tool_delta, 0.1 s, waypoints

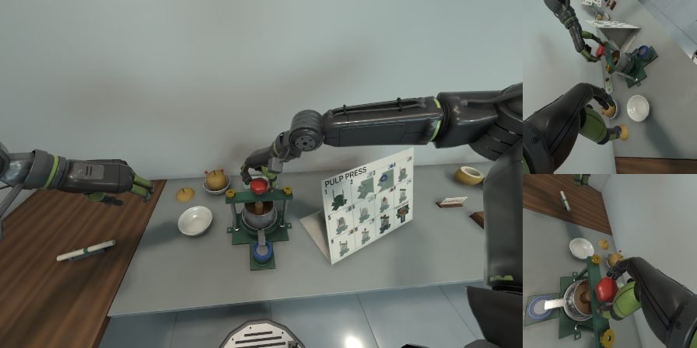R -6 372 355, 0 100 0, -87 1 50, 60, tips 15 9 124, 23 85 125, 6 84 125, -10 40 66, -22 39 59. L -313 332 269, -12 94 32, -94 0 -33, 42, tips 16 -18 124, 24 -75 125, 7 -75 125, -10 -40 66, -22 -39 60. Base. Camera 624, 0 68 73, 100 0 0

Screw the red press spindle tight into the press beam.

R499500500500500431501t500500500i501500500m500501500r500500500l500500500 L500500499501500500501t501501500i500500500m499499500r500500499l500501499 B500499500
